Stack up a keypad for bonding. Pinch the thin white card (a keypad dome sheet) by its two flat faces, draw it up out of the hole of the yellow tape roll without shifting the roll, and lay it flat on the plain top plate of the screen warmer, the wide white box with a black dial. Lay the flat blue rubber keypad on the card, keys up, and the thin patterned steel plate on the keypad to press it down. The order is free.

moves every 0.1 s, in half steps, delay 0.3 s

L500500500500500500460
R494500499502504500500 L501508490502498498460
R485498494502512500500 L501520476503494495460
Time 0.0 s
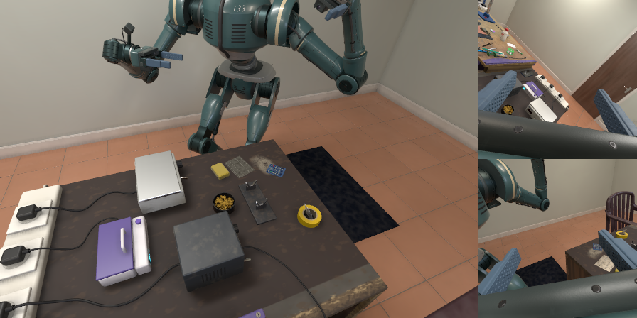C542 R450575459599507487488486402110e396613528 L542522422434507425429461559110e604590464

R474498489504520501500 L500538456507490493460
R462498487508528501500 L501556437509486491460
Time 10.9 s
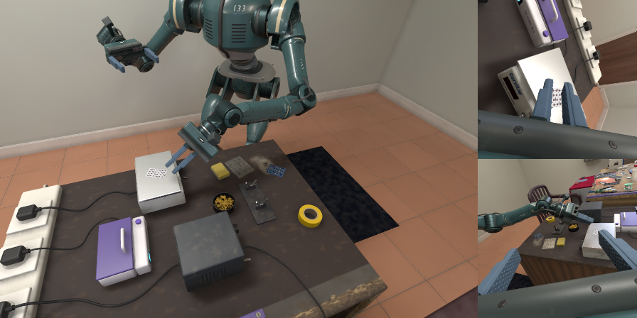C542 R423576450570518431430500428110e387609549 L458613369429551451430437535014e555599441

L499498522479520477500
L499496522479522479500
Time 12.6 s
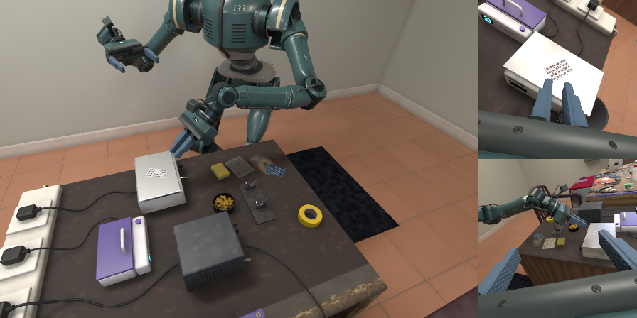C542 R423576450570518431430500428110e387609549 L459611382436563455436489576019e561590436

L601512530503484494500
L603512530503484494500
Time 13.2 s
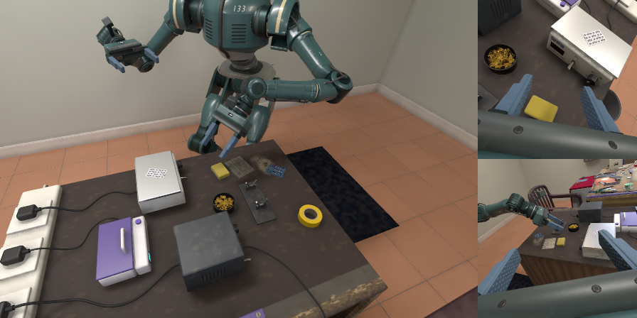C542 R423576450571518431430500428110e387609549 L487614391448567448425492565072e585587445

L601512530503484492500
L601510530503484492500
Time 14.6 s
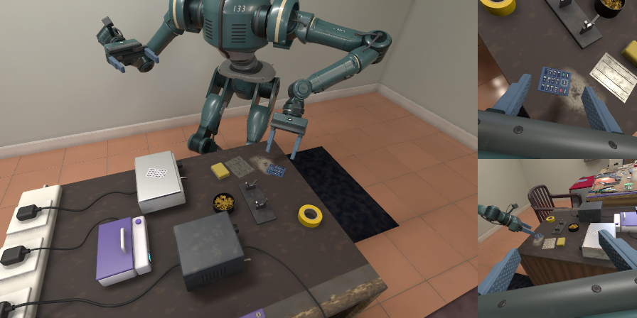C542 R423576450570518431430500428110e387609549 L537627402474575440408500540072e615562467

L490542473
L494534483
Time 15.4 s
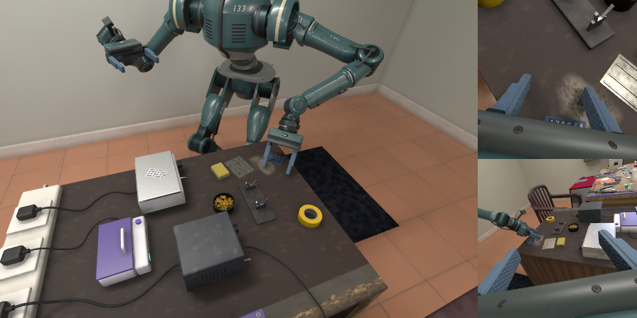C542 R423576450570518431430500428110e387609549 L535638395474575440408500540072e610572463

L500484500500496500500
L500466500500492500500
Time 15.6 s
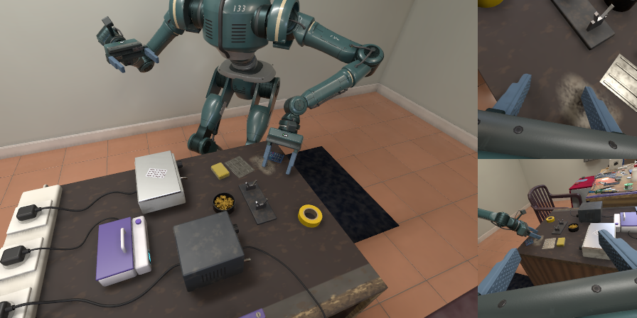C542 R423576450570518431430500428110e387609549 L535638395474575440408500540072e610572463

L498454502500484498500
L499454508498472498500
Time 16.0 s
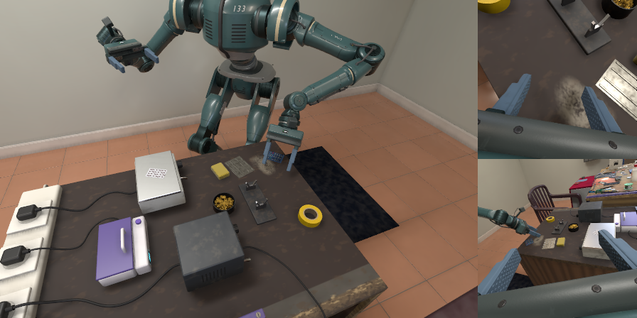C542 R423576450570518431430500428110e387609549 L535634395476575439407500536072e611571463

L496468513498464498500
L494476515496464499500
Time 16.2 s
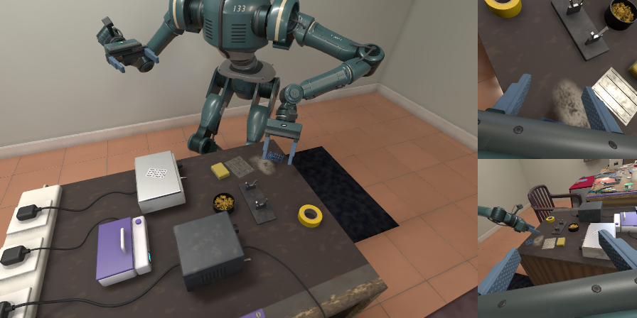C542 R423576450570518431430500428110e387609549 L534628397486575435402501521072e609573461

L492482517496462499500
L492486517498462498500
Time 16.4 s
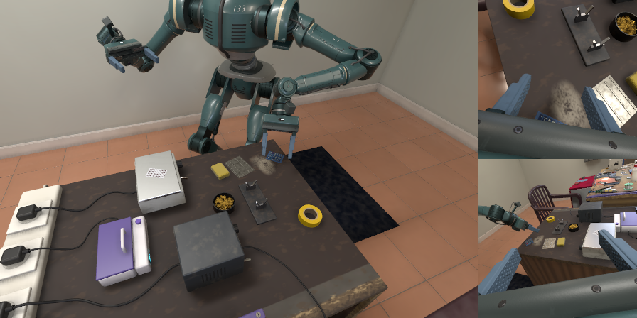C542 R423576450570518431430500428110e387609549 L534625398493575434401501512072e608574460

L492490517498464498500
L493494519498464498500e451528468
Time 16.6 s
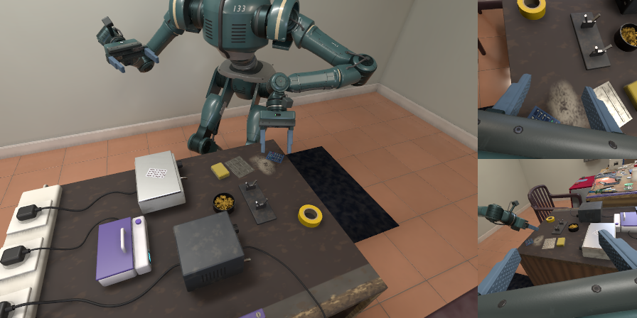C542 R423576450570518431430500428110e387609549 L533622400505573432400502494072e603581456

L493498521498464498500e449518467
L491498519498464498500e449514467
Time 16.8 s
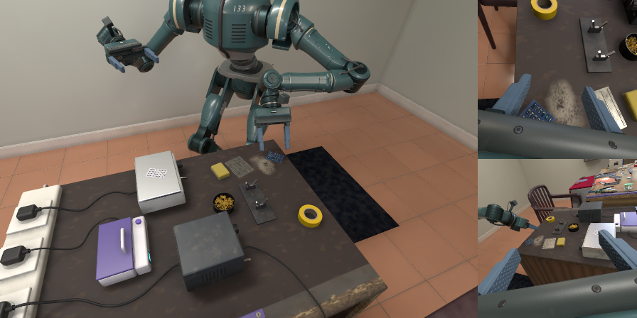C542 R423576450570518431430500428110e387609549 L533621402512573433401502484072e600583455

L490500517498470498500e455504470
L488500516498478498500e465478464
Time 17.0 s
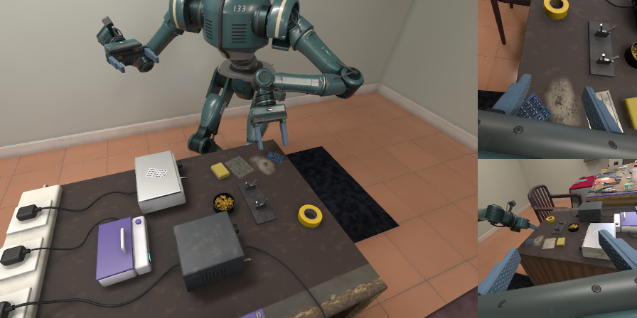C542 R423576450570518431430500428110e387609549 L532621404522573435404502471072e595587452

L490500514498480500500e469438452
L494500515498476500500e462408443
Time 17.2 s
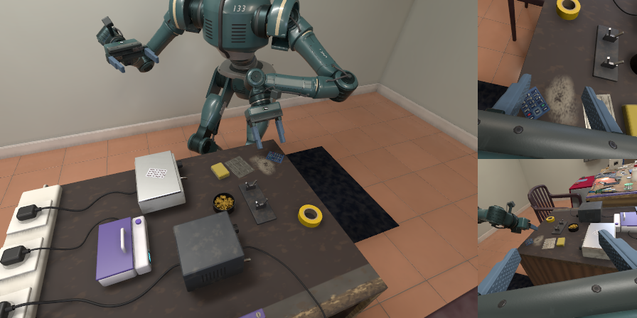C542 R423576450570518431430500428110e387609549 L531620406530572437409502458072e589589448

L499500518498468498500e450402444
L499502518498464498500e441420456
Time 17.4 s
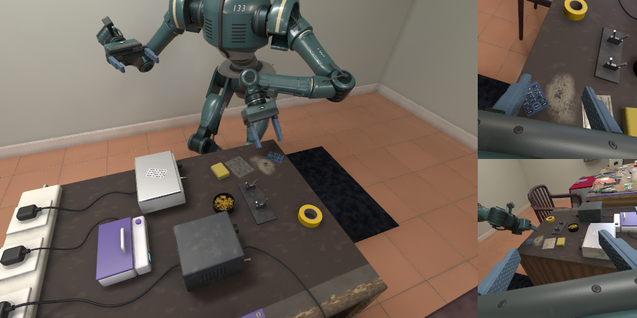C542 R423576450570518431430500428110e387609549 L529621408536571440414502450072e583583442

L498504516498462498500e445442467
L502508516498462498500e453464478
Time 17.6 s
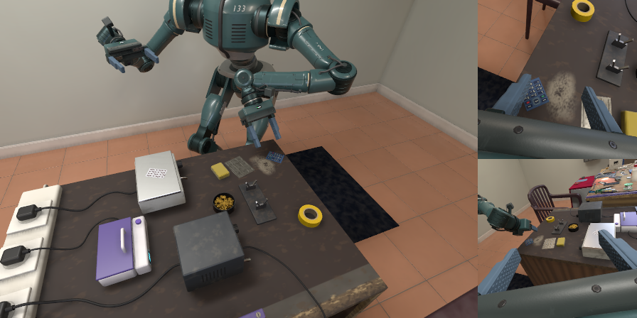C542 R423576450570518431430500428110e387609549 L529621410543570444420501440072e578572435

L506514513498462498500e462478485
L509520509498464500500e468486490
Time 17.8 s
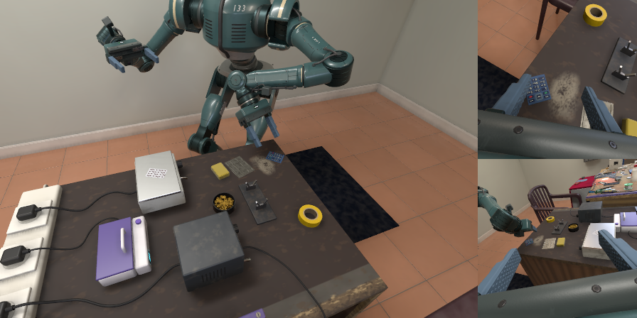C542 R423576450570518431430500428110e387609549 L528621412551570450429501429072e572566432

L515524506498466500500e481492495
L517522504498472498500e485496496
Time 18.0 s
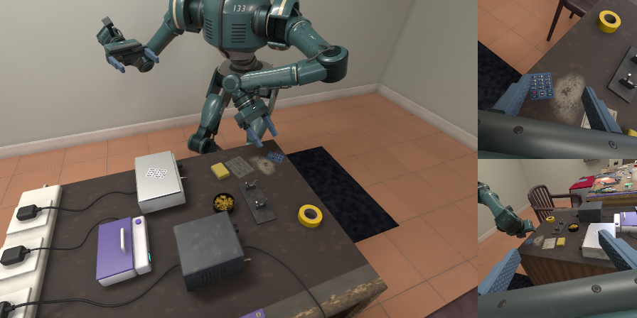C542 R423576450570518431430500428110e387609549 L529622413557569455437501422072e569564431

L512518502498480500500e490496497
L506512499500488500500e496498499
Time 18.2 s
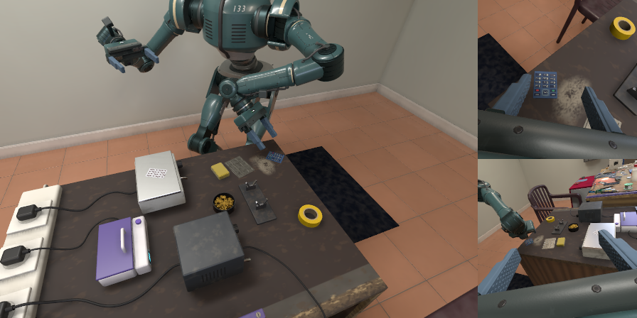C542 R423576450570518431430500428110e387609549 L530625414564568465451501413072e565562429

L502504500500496500500
hold
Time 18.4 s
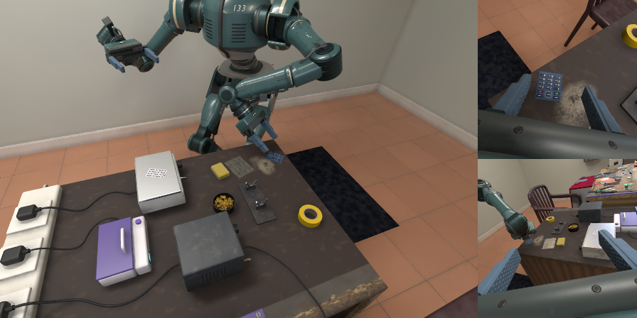C542 R423576450570518431430500428110e387609549 L532627415566568469457500410072e564562429

hold
L502502500500500500490
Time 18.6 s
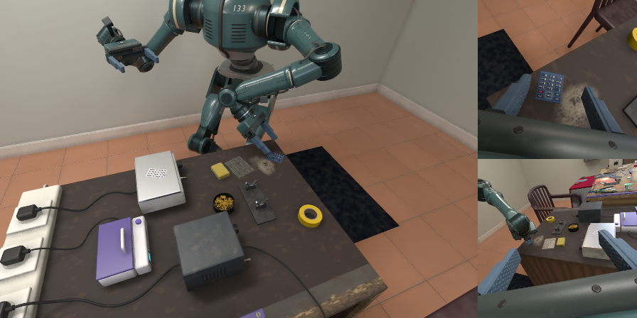C542 R423576450570518431430500428110e387609549 L532628414568568471461500408072e564562429

L512516498
L520530499
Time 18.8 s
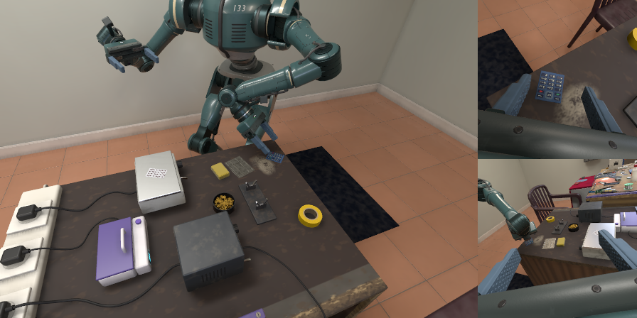C542 R423576450570518431430500428110e387609549 L532628415567568471460500408072e564562429

L522538501
L520540501500498502500
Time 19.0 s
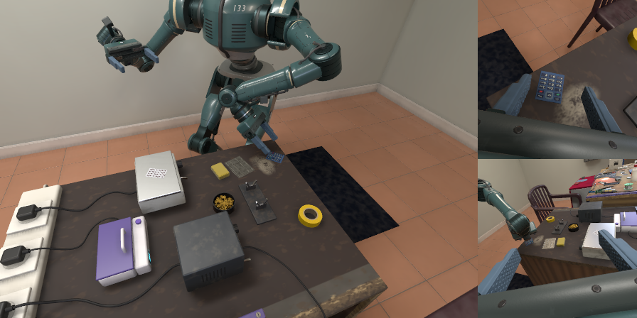C542 R423576450570518431430500428110e387609549 L532628415567568471460500408067e564562429

L514532498
L508524497
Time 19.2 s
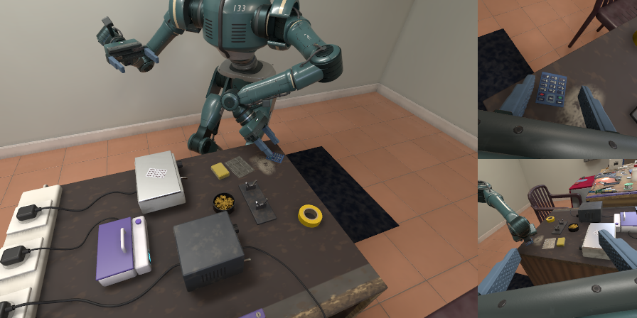C542 R423576450570518431430500428110e387609549 L535632414567568471460500408062e565563429

L502512500
hold
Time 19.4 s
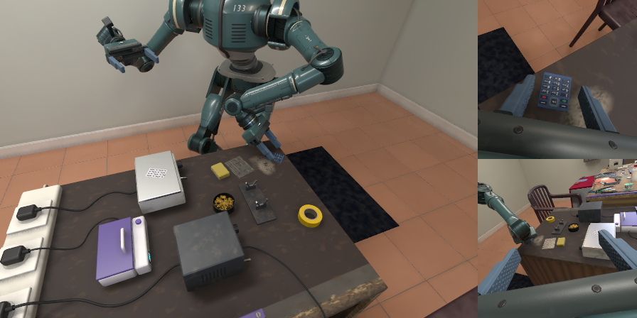C542 R423576450570518431430500428110e387609549 L537637414567568472461500408062e567566430

hold
hold
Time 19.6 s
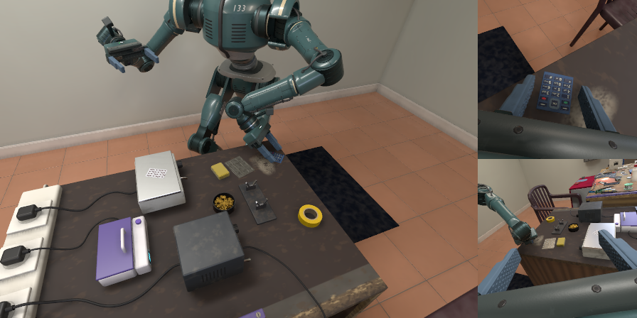C542 R423576450570518431430500428110e387609549 L538638414567568472461500408062e567566430

L500502500
L500506500
hold
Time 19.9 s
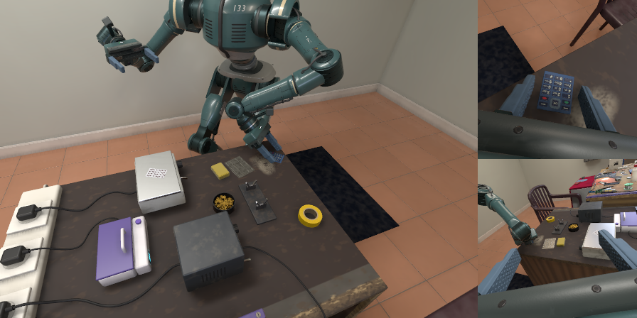C542 R423576450570518431430500428110e387609549 L538639414567568472461500408062e566566430

hold
hold
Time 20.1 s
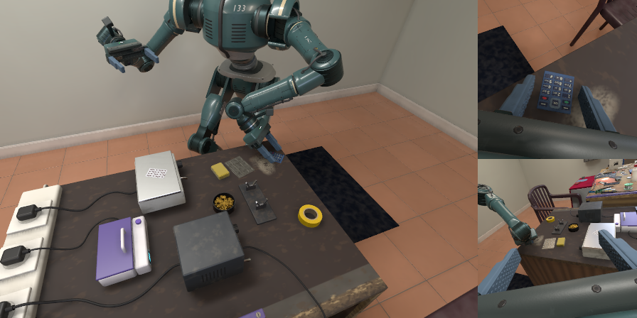C542 R423576450570518431430500428110e387609549 L538639414567568472461500408062e566566430

L500504500502500500478
hold
hold
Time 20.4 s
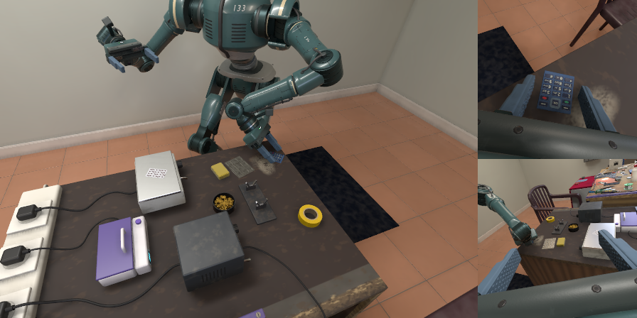C542 R423576450570518431430500428110e387609549 L537639414567568471461500408062e566567430

hold
hold
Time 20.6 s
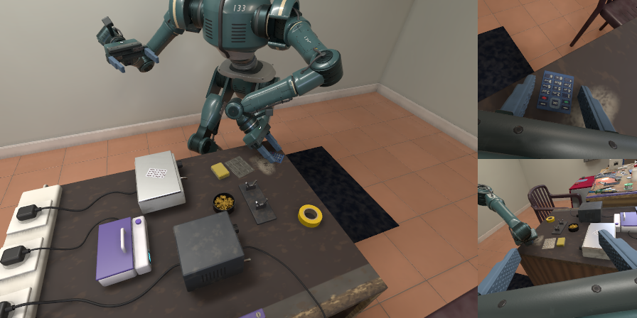C542 R423576450570518431430500428110e387609549 L537639414567568471461500408056e566567430

hold
L502504502502500500493
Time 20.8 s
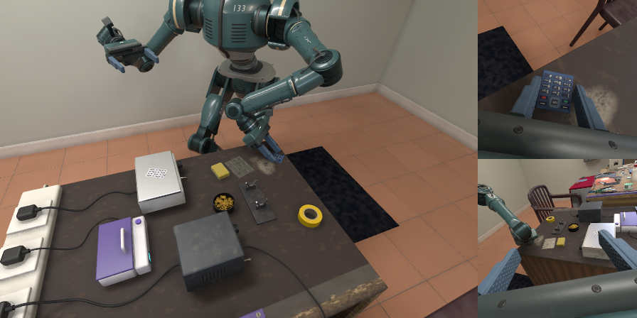C542 R423576450570518431430500428110e387609549 L537639414567568471461500408045e566567430

L502504502502500500504
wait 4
L500484502500500500506
L492460499500504500500
L468438488500514500500
L443428480502524500500e468448488
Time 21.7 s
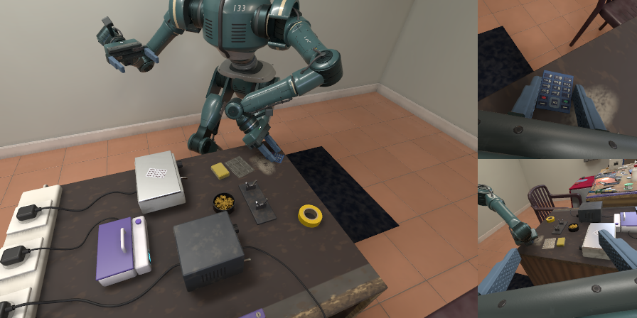C542 R423576450570518431430500428110e387609549 L537639414567568471461500408045e566566430

L423432472500532500500e447438485
L417444471500534498500e444448490
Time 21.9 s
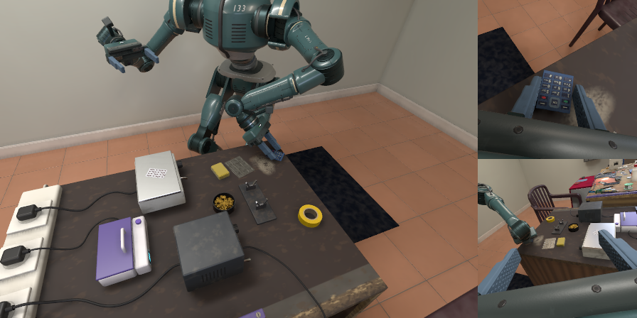C542 R423576450570518431430500428110e387609549 L537635414567568470460500408045e567565430

L415464471500536498500
L411480470500538500500
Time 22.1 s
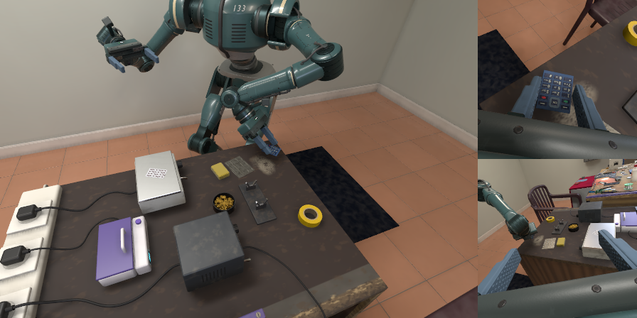C542 R423576450570518431430500428110e387609549 L531627412564569465452500412045e564560429

L411488470500540500500
L413488472500538500500
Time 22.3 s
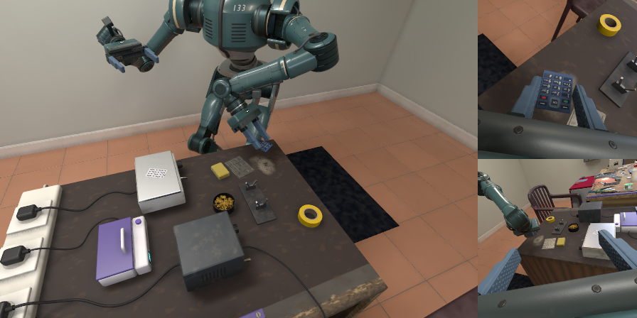C542 R423576450570518431430500428110e387609549 L522621409559568457441500419045e557554428

L411488472500538500500
L411488472500538502500
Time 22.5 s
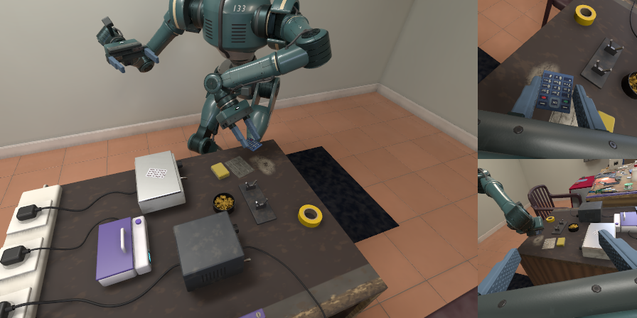C542 R423576450570518431430500428110e387609549 L512619406553568449430501429045e551552427

L412488474500538502500
L412488474500538500500
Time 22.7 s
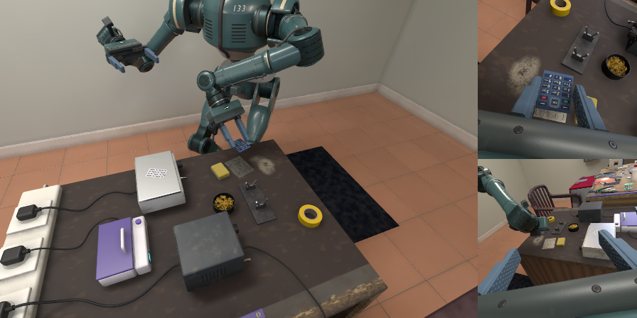C542 R423576450570518431430500428110e387609549 L503617402545568442420501439045e546551427

L412488474500540500500e462488505
Re504504497 L412488476500538500500e467486507
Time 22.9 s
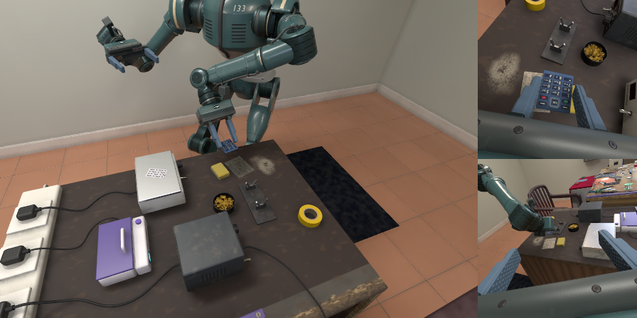C542 R423576450570518431430500428110e387609549 L493616399536568437413501451045e542550427

L410488476500538500500
L408490474500538500500
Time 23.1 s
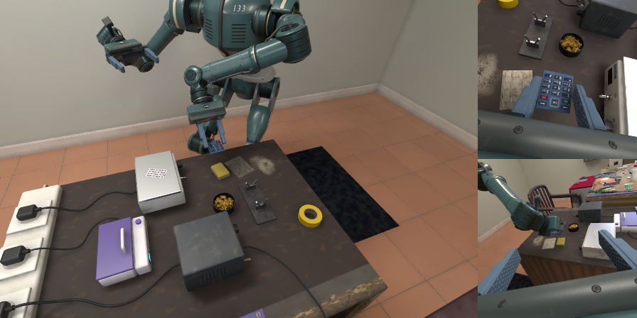C542 R423576450570518431430500428110e387609549 L483615396527568432407501464045e537549428

L408496474500538502500
L410504476500534502500
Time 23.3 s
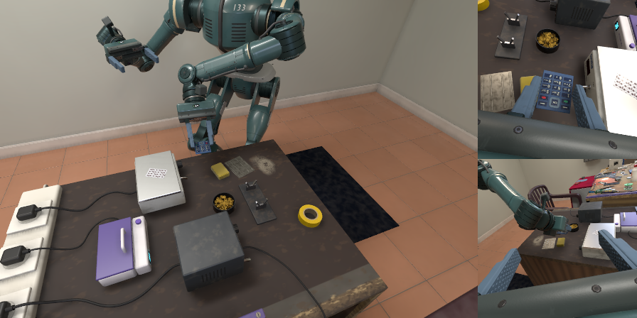C542 R423576450570518431430500428110e387610549 L471613393514568428402501481045e531548429

L427508482500526500500
L448506487500518500500
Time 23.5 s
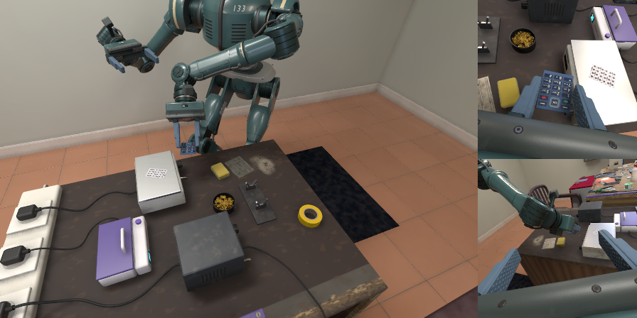C542 R423576450570518431430500428110e387610549 L464612391507568427400501492045e529548429

L475504493
L492502497
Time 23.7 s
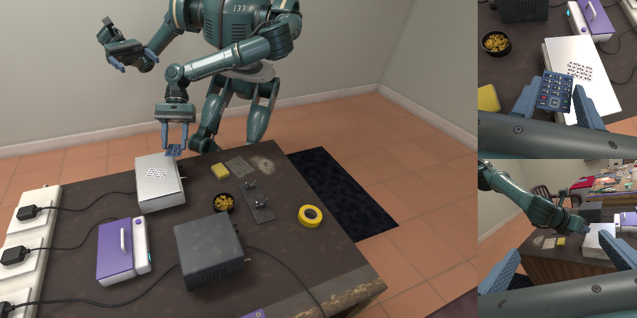C542 R423576450570518431430500428110e387610549 L454612388497568427400500505045e525549430

hold
hold
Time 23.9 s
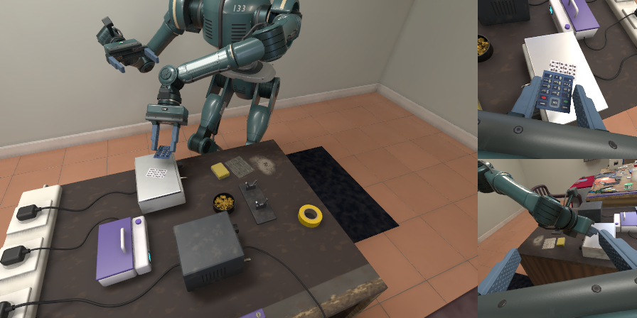C542 R423576450570518431430500428110e387610549 L448613386492568428401501512045e522551431

hold
L498506488
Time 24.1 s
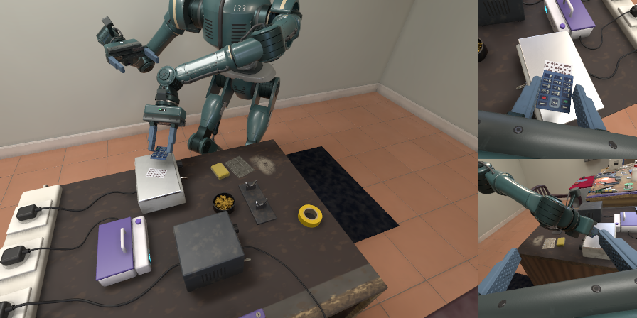C542 R423576450570518431430500428110e387610549 L447613386491568428401500513045e522551431

L496512472
L494520456498498500500
L493524448498496500500
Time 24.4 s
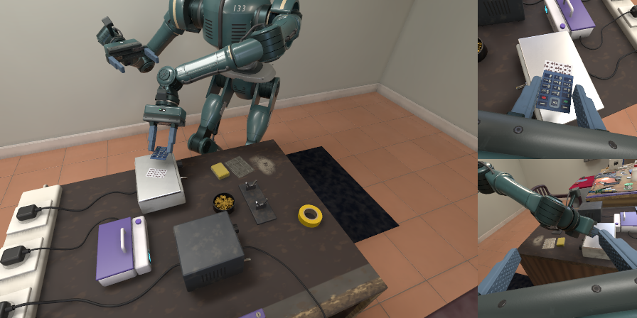C542 R423576450570518431430500428110e387610549 L447613386491568428401500513045e522551431

L492524457
L496524468500498502500
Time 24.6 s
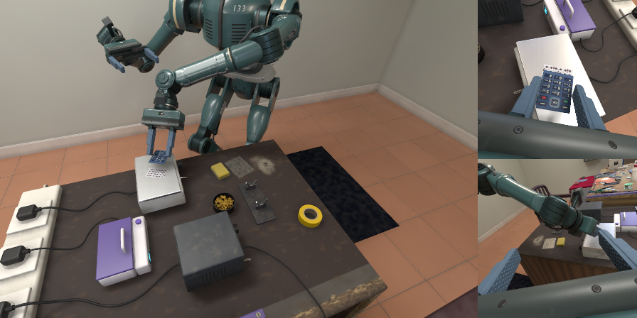C542 R423576450570518431430500428110e387610549 L446615382491568428401500512045e521552432

L498520484
L499516494
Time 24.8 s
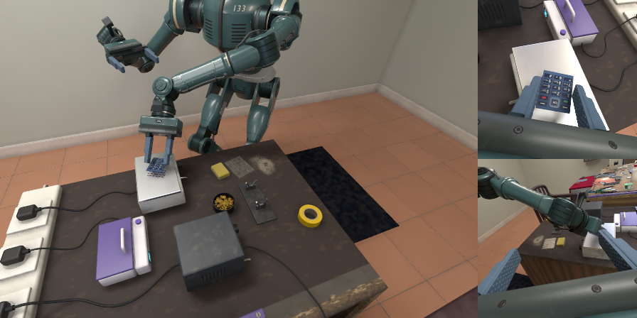C542 R423576450570518431430500428110e387610549 L445618375493568427401501511045e517557433

L500508500
hold
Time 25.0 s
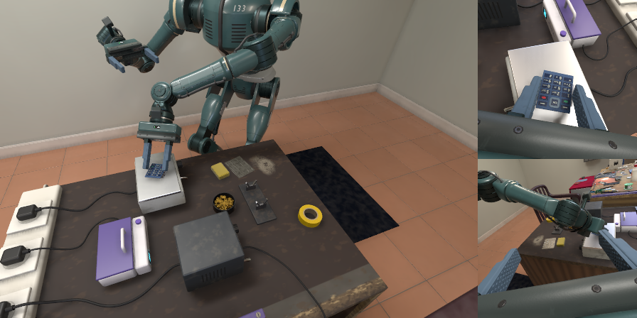C542 R423576450570518431430500428110e387610549 L445620373492568427401500510045e517558433

hold
L500502500500500498512
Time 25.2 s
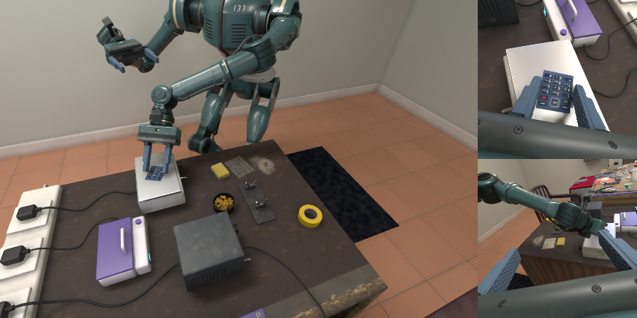C542 R423576450570518431430500428110e387610549 L445622373492568427401500510045e516559433

hold
hold
hold
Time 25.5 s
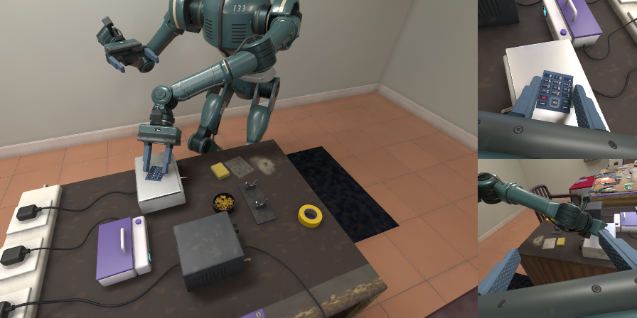C542 R423576450570518431430500428110e387610549 L445622373492568427401499510045e516559433

hold
hold
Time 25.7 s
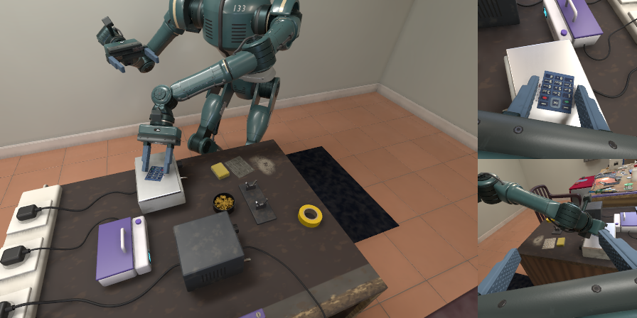C542 R423576450570518431430500428110e387610549 L445622373493568427401500510057e516559434

L502486502500500500525
L509470505500496500500
Re500500500 L537464517500486500500e523464491
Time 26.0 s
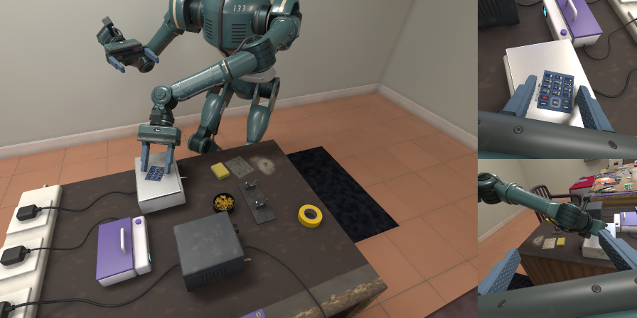C542 R423576450570518431430500428110e387610549 L445622373493568427401500510057e516559434

L563472536500476500500
L582484549500470500500
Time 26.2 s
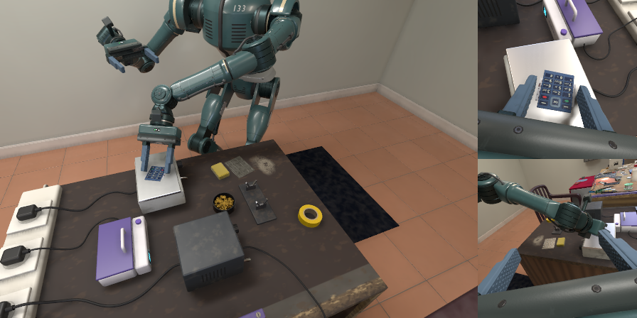C542 R423576450570518431430500428110e387610549 L445620374493568427400500510063e517557433

L587496557500466500500
L587508559500466500500
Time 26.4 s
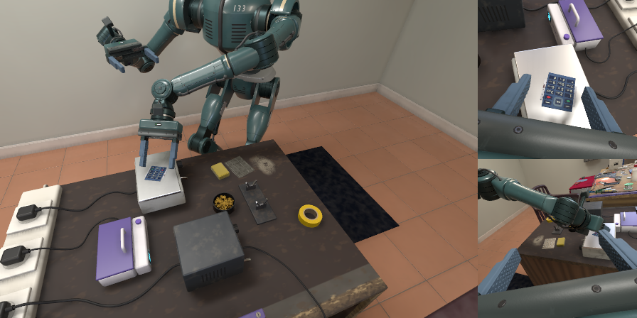C542 R423576450571518431430500428110e387610549 L448617375496568427400500506077e519555432

L585514561500466500500
L583514561500468500500e529496494
